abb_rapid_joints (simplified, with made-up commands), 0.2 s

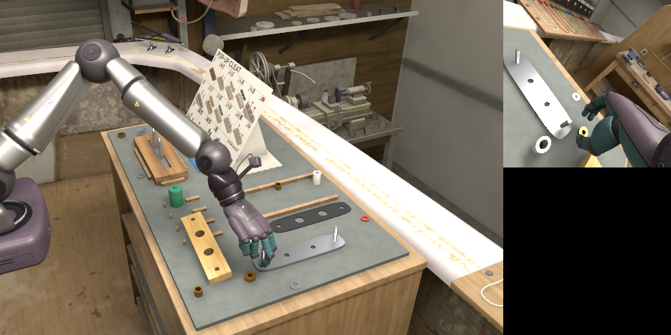R joints -17 56 -58 92 36 27 25, 569 -276 70, 1 0 -100, 36 -93 0, 35, tips 15 22 124, 24 72 126, 6 71 126, -10 40 66, -22 39 59. Torso joints 707. Base. Camera 223 -1011 792, 35 78 -52, 91 -41 0
MoveAbsJ [-16.8,56.2,-58.5,92.1,36.1,27.3,25.4], v10, fine, tool0;
g_MoveTo 34.6;
Set_thumb [14.9,21.9,124.4];
Set_index [24.0,71.6,125.5];
Set_middle [6.3,71.4,125.8];
Set_ring [-9.9,39.9,65.6];
Set_little [-21.7,38.6,59.1];
Set_torso [706.6];
Set_base [0.0,0.0,0.0];

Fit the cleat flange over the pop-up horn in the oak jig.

MoveAbsJ [-23.0,66.2,-71.5,82.1,34.1,46.7,49.0], v300, fine, tool0;
g_MoveTo 34.8;
Set_thumb [14.8,21.3,124.4];
Set_index [23.9,71.7,125.5];
Set_ring [-9.9,39.9,65.8];
Set_little [-21.5,38.6,59.1];
